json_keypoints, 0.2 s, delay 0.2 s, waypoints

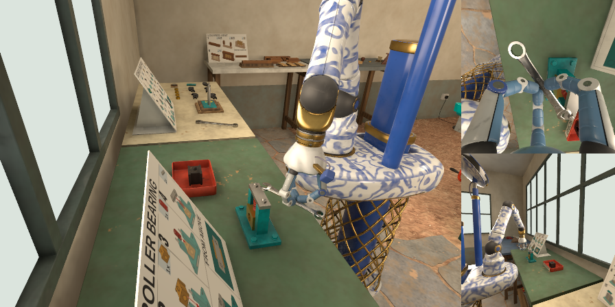R 344 315 108, 7 5 -100, 87 -50 4, 7, tips 0 -8 133, 17 10 133, -6 3 132. Base. Camera 624 802 508, -21 -86 -46, -97 22 2
{"arm": {"points": [335.2, 309.9, 227.9, 332.0, 322.1, 107.8, 355.2, 308.9, 108.8], "thumb": [0.0, -7.6, 132.7], "index": [17.0, 9.6, 133.4], "middle": [-6.4, 3.2, 132.5]}, "base": [0.0, 0.0, 0.000]}

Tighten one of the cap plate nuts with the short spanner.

{"arm": {"points": [331.7, 309.3, 236.6, 331.4, 319.8, 116.7, 348.8, 309.9, 117.4], "thumb": [0.0, -4.6, 130.4], "index": [10.6, 6.1, 129.6], "middle": [-1.2, 1.2, 128.7]}, "base": [0.1, 0.1, 0.000]}
